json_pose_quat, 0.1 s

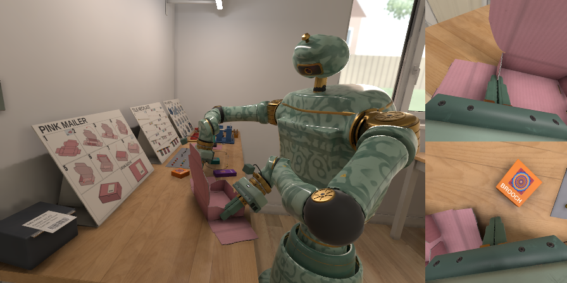R 478 -217 15, 18 -1 -98, 2 -100 1, 0. L 469 84 17, 80 1 -61, 3 -100 1, 1. Base. Camera 684 625 377, -29 -93 -24, -96 29 5
{"right": {"position": [0.478, -0.217, 0.015], "rotation": [0.005, 0.996, 0.010, 0.091], "gripper": 0.000}, "left": {"position": [0.469, 0.084, 0.017], "rotation": [0.001, -0.896, -0.014, -0.444], "gripper": 0.001}, "base": [0.000, 0.000, 0.000]}

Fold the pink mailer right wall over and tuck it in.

{"right": {"position": [0.479, -0.217, 0.015], "rotation": [0.006, 0.996, 0.009, 0.091], "gripper": 0.005}, "left": {"position": [0.470, 0.083, 0.009], "rotation": [0.001, -0.896, -0.014, -0.443], "gripper": 0.000}}
